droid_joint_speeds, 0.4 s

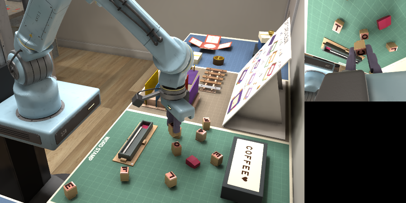R joints 22 34 21 101 -30 56 -56, 569 -65 88, 0 0 -100, 73 -68 0, 23. Torso joints 462. Camera 761 -715 563, -31 80 -52, 93 36 0

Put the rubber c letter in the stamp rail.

[0.64, -0.20, 0.36, 0.56, -0.13, -0.32, -1.19, 1.00, 0.000]
